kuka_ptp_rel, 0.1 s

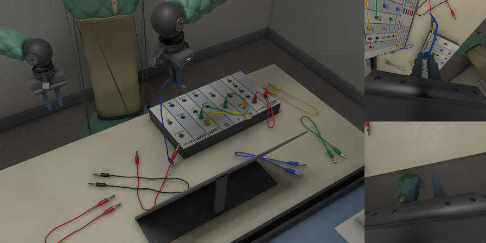R joints 100 52 -111 119 -94 73 -133, 682 -216 1031, 5 2 -100, 34 -94 0, 29. L joints 103 34 -97 83 98 -100 -10, 886 185 1230, -7 13 -99, -86 -51 -1, 13. Torso joints 776. Camera 1775 8 1938, -70 15 -70, 21 98 0

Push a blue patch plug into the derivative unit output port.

R: PTP_REL {A1 -0.02, A2 -0.02, A3 0.00, A4 -0.05, A5 0.01, A6 -0.01, A7 -0.03}
L: PTP_REL {A1 0.51, A2 0.36, A3 1.12, A4 0.33, A5 0.69, A6 0.02, A7 1.75}
L: GRIP(0.0)
